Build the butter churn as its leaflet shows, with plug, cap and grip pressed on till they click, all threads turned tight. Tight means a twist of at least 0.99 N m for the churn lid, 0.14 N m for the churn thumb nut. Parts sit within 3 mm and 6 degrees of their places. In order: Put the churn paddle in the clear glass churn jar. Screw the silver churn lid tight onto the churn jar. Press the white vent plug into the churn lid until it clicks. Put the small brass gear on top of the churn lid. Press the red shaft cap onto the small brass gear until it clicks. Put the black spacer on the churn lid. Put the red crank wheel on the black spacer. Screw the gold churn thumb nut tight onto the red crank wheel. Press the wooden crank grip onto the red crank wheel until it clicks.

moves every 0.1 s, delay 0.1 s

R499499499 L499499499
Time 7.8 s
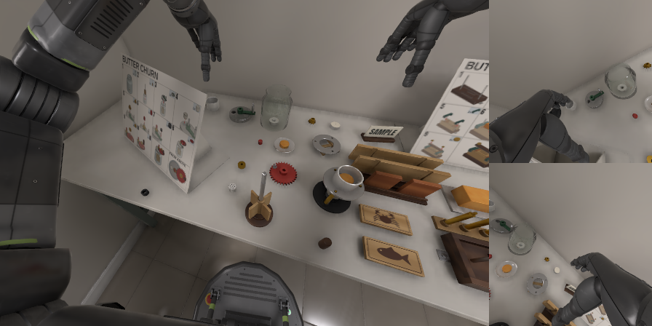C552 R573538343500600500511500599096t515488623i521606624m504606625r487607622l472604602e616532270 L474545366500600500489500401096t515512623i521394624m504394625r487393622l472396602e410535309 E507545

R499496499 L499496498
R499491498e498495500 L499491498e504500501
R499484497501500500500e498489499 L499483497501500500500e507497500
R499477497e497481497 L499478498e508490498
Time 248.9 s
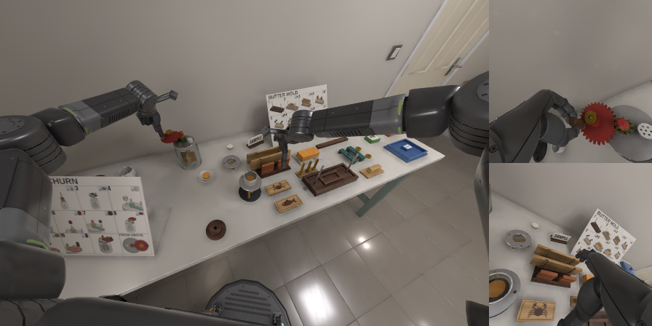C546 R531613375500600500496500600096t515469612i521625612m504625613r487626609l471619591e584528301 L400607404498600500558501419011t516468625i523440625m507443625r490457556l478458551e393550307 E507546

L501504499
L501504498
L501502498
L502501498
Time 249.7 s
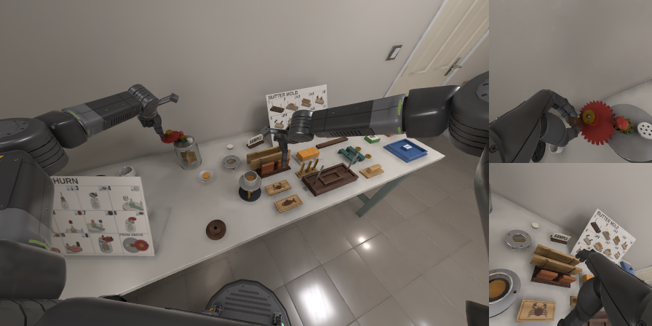C546 R531613375500600500496500600096t515469612i521625612m504625613r487626609l471619591e584528301 L400608404498600500558502419011t515468624i524440626m507443625r490457556l478458551e393551308 E507546

hold
hold
hold
Lt503486496i498510497
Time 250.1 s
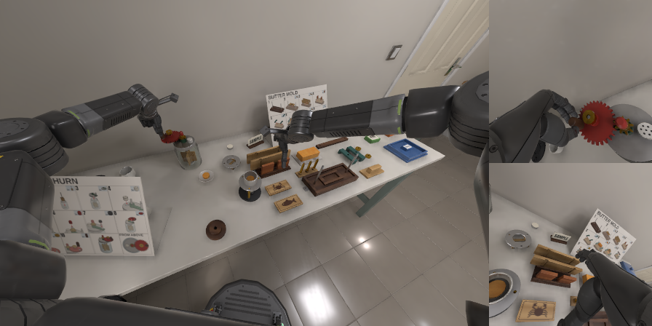C546 R531613375500600500496500600096t515469612i521625612m504625613r487626609l471619591e584528301 L400608404498600500558502419011t515468624i524441625m506443625r490457556l478458551e393551308 E507546

L501499499500500499500t501493498i499505498m500502499
L501499499500500498500t500501500i499500500m500499500
L501499499500500498500i500499500
L501497498t500501500i500498500m500498500
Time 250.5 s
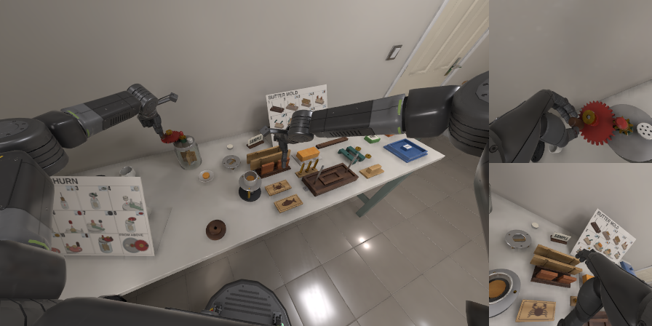C546 R531613375500600500496500600096t515469612i521625612m504625613r487626609l471619591e584528301 L400608404500600500558500419013t514469625i524440626m506442625r490457556l478458551e393551307 E507546

L501490498t500502500i500498500m500497500
L501482499t500503500i500497500m500496500
L498481503t500505500i500494500m500492500r500501502l500501501
L495485508t501503500r500502506l501502505
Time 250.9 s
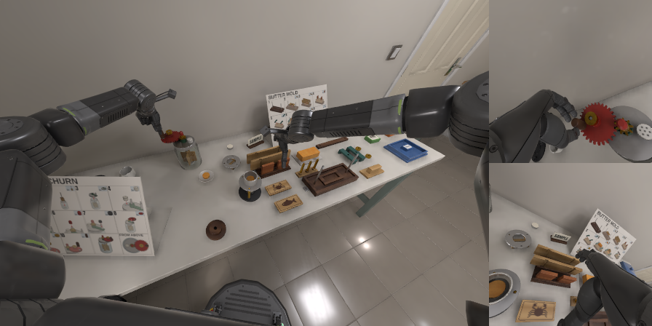C546 R531613375500600500496500600096t515469612i521625612m504625613r487626609l471619591e584528301 L400604405500600500558500419021t514472625i524436626m506437625r490457556l478459551e393549307 E507546

L493492511r500502504l500501504
L493497511i499499500r500503504l500501503
L495499506r500501505l501502503
L499499502
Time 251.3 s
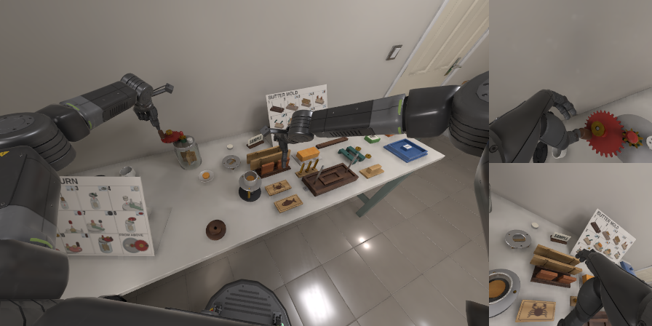C546 R531613375500600500496500600096t515469612i521625612m504625613r487626609l471619591e584528301 L397602409500600500558500419026t515474625i524432625m506433625r490460562l478461556e397550310 E507546

Ll501501502
Lr500500502l500500501
L501498498r500500501l500499501
hold
Ll500499501
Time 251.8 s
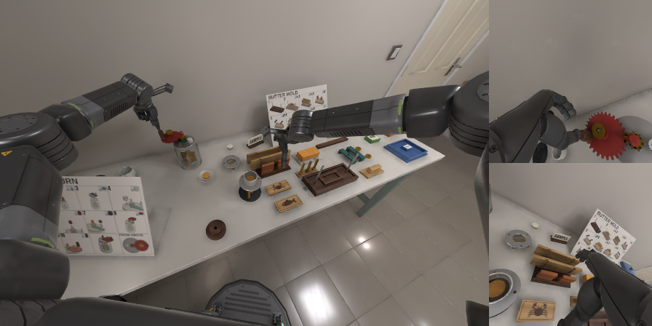C546 R531613375500600500496500600096t515469612i521625612m504625613r487626609l471619591e584527301 L397602409500600500558500419026t515474625i523432625m506433625r490460566l478461559e397550310 E507546

L500498498
hold
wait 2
L501499498
L501501498
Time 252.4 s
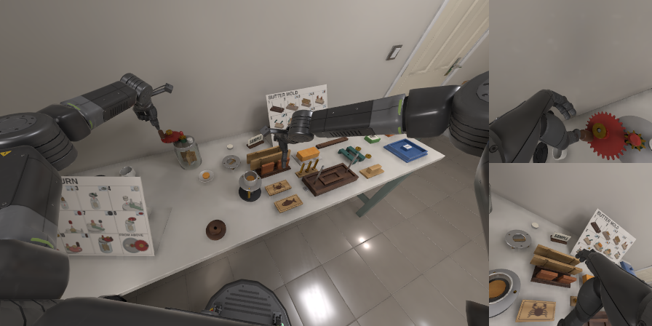C546 R531613375500600500496500600096t515469612i521625612m504625613r487626609l471619591e584528301 L397602409500600500558500419026t515474625i523432625m506433625r490460566l478461559e397550310 E507546

L502504498
L502506498
L502506498
L502507498
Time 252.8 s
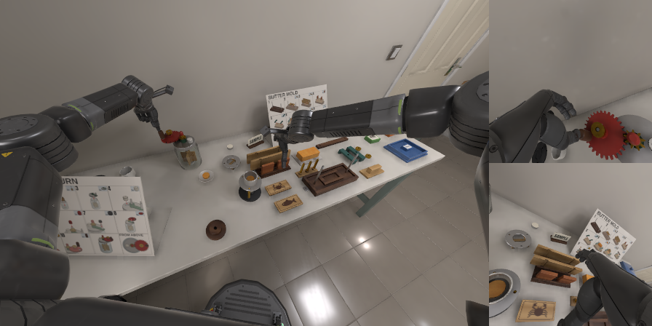C546 R531613375500600500496500600096t515469612i521625612m504625613r487626609l471619591e584528301 L397604409500600500558500419026t514473624i523432625m506433625r490460566l478461559e397551310 E507546

L501510498
L501512499
L501515499
L501516499
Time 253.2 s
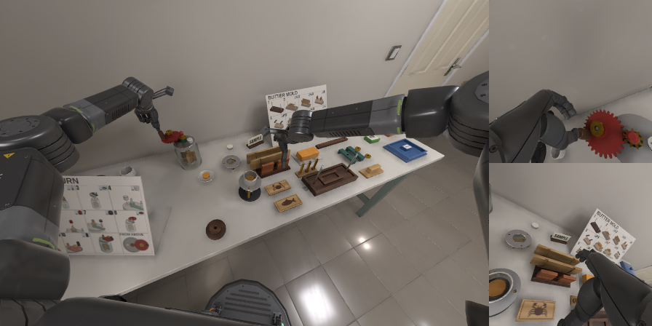C546 R531613375500600500496500600096t515469612i521625612m504625613r487626609l471619591e583528302 L397605410501600501558500419023t513471623i523432625m506433625r490460566l478461559e397551311 E507546

L501518499t504504501
L500520499
L500521499t505507502
L500521500t506508503
